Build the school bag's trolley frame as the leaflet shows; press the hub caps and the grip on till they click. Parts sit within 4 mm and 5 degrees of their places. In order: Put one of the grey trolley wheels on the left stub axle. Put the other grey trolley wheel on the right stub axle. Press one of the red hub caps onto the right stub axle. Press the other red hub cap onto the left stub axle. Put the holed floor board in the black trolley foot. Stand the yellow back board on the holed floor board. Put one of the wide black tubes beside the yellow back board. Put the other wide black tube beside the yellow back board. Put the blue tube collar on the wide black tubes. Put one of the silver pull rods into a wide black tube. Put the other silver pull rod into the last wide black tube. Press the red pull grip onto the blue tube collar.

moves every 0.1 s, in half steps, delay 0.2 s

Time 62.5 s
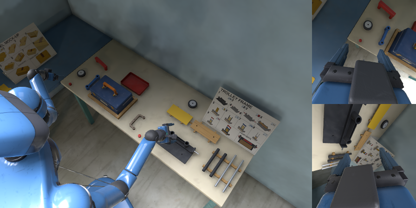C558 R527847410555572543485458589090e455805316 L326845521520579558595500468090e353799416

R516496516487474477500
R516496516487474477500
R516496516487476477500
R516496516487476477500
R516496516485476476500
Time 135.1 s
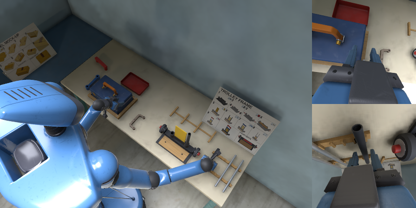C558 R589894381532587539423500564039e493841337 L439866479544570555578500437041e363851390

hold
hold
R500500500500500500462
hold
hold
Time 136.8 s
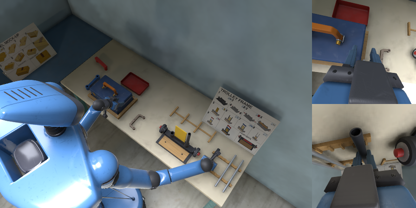C558 R589897381532586539423500564019e493841337 L439866479544570556578500437041e363851390

R501496502 L499494503
R503472505 L498466511499498503500
R506448513497498499500 L493440526496498508500
R519434536491496497500 L485442553493496514500
R530432560481496493500 L478456579490494521500
R525440567473492492500 L471474591488492525500
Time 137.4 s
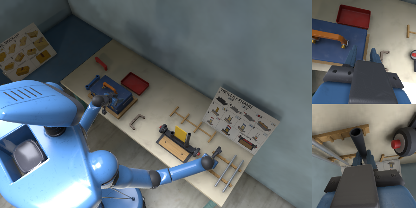C558 R590889383532587538422501563019e494840338 L438857483541573555579502438041e368853395

R516448564469488489500 L462486595485492524500
R506454553467484490500 L452492591484494523500
R498458544468482492500 L446494586483494521500
R490464540470480494500 L440498580483494518500
R488470537471478495500 L437498580485496517500
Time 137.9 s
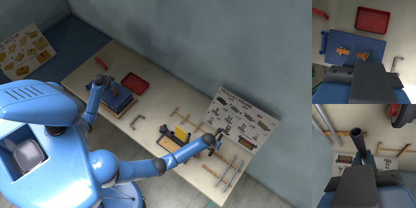C558 R595874400537591517417524550019e502831352 L427852508521587546581511442041e387853423

R485472536471478495500 L439496581489496512500
R482474534472476497500 L440496583492496510500
R479474533472476497500 L435502576492496510500
R475474531473474496500 L429506571489496509500
R472476530473474496500 L421512562488496508500
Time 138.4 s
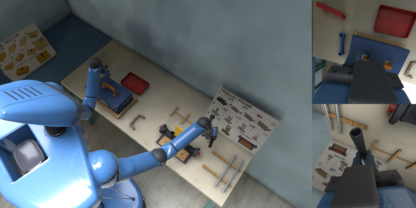C558 R591866410539592500410538522019e503824363 L410852530508593535581514443041e389846446

R471478529474474498500 L417520552486496507500
R468478528474474498500 L416534536480498506500
R467476526474474498500 L416548522477498505500
R464478526474474498500 L426564504473498503500
R462480525474472498500 L440578489472498502500
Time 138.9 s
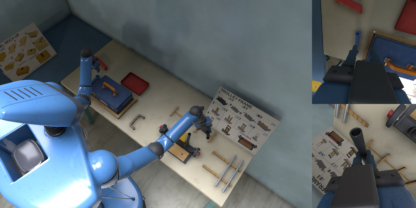C558 R582860418544589488411543489019e499822371 L388858544501598519582510443041e383838461

R458480523473472496500 L457588490479500502500
R458480523473474496500 L471590495489500502500
R455482523475474495500 L483578499
R454482521475474495500 L493558500
R450482519475474495500 L499528498500500500500
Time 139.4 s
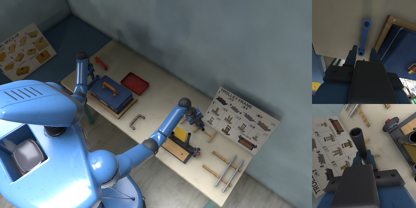C558 R571854425552583479419540456019e492823377 L375881543500600500582500443041e377835464

R446482519475474495500 L500506500
R443484519474474493500
R440484518473476492500
R436486516471478493500
R432488514470478491500
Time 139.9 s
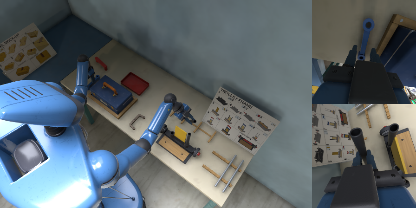C558 R556850430563573475437530429019e481828379 L374887543500600500582500443041e377836463

R430492506470478491500
R426496501470482491500
R426508489467486490500
R431522479467488490500
R456534469477494494500
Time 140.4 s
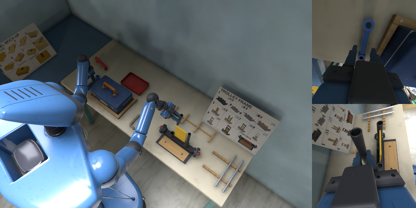C558 R537848432575559469454512412019e468834378 L374887543500600500582500443041e377836463

R482536466488498496500
R496524479
R500510493 L502500499
hold
hold
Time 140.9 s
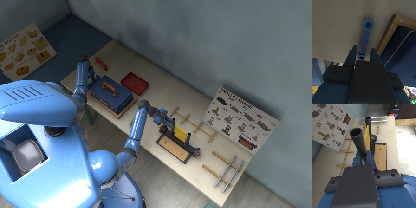C558 R529855425579550465459500409019e460841371 L374887543500600500582500443041e377836463

hold
hold
hold
R500506500
R498512501499500498500
R498514501
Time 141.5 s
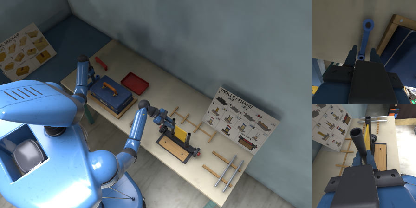C558 R529856425579551465459500409019e460841371 L374887543500600500582500443041e377836463

R500516500
R499516498
R499514498
R500508500
hold
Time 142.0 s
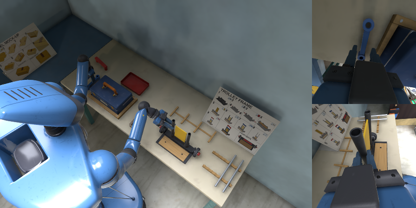C558 R529860425579550464459500409019e460841370 L374887543500600500582500443041e377836463

hold
hold
R499512498
R499522498
R502526499
R500524500
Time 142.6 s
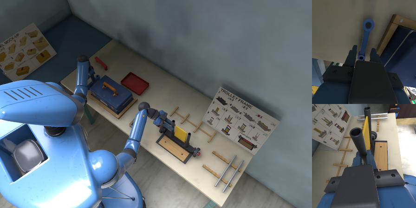C558 R529862425579550464459500409019e460842370 L374887543500600500582500443041e377836463

R500518500
R500512500500500500510
R500506500500500500508
hold
hold
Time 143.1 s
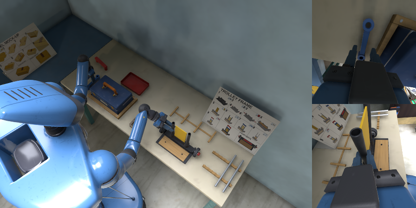C558 R529868425579550464459500409019e460842369 L374887543500600500582500443041e377836463

R499500498
hold
hold
hold
hold
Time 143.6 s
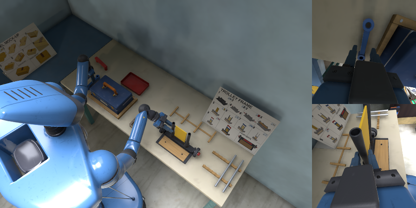C558 R529868425579550464459500409027e460842369 L374887543500600500582500443041e377836463

hold
R473482513 L502526503
R446468519501500502500 L503552505
R428474492502502503500 L502554506
R428490456503506505508 L501542504
R454510427511510509500 L501528502
R485528412520514516500 L502516499502500499460
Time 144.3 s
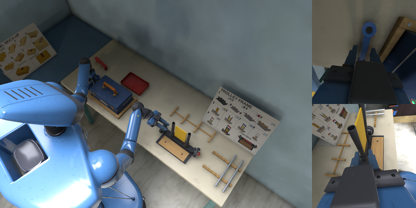C558 R517863425578552464458500409027e456843369 L375897544500600500582500443041e377835464

R513536410524520518500 L502506499502500499460
R528536419524522518500 L501502497500500500460
R533536426522524519500 L500500500501500502462
R532534429519526518500
R533530430518526517500 L500500500500500500500
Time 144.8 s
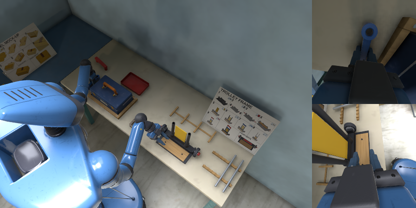C558 R517871402563570465443510418035e455850351 L375900544500600500582500443017e377835464

R534528432520526516500
R536526435522526515500
R541524439523526513500
R542522441524526511500
R542520444525526510500
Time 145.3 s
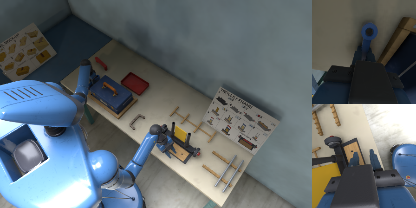C558 R527879384542585467423513437035e458852341 L375900544500600500582500443017e377835464

R543518445524526508500
R544514447524526508500
R544512447524526508500
R545512449525526505500
R545510449525528505500
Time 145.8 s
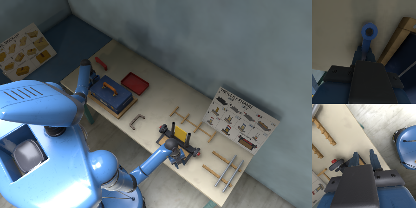C558 R539884369526595481409517462035e462853336 L375900544500600500582500443017e377835464

R546506450525528505500
R546504450524526503500
R546504450523526502500
R549502451523528502500
R550500453524528503500
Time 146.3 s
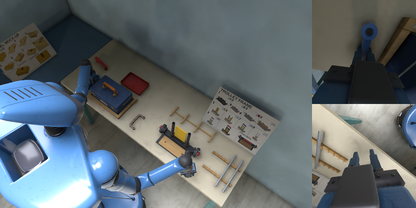C558 R552887355518598498402518492035e468852332 L375900544500600500582500443017e377835464

R552496451524528501500
R552496451524528501500
R554496455524528501500
R557494455523528499500
R560492456523528499500
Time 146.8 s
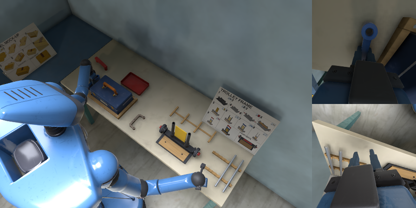C558 R567886342518597517403514522035e478849328 L375900544500600500582500443017e377835464

R561492458523530499500
R568492462522530497500
R574492468522528497500
R587494483522526497500
R595498499519522497500
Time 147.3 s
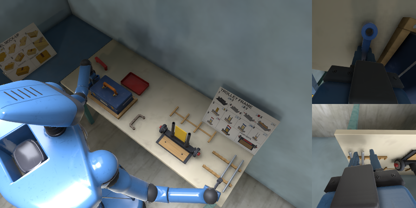C558 R585885331525591532414506550035e490844321 L375900544500600500582500443017e377835464

R581502514511516498500
R556504523503508498500
R529504519
hold
hold
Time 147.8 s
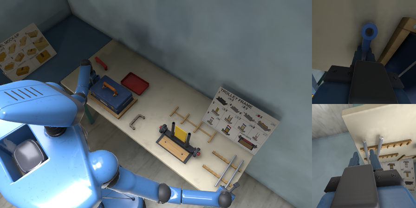C558 R605885333531587539422499563035e507832318 L375900544500600500582500443017e377835464

hold
hold
hold
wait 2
L500470500
L504440502
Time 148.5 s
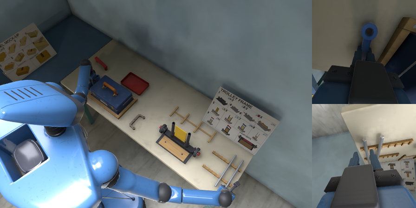C558 R605885333531587539422500563035e507831319 L375900544500600500582500443017e377835464

L518416502500504500500
L535406503500508500500
L555410507500512500500
L572420508497516499500
L583430505497518499500
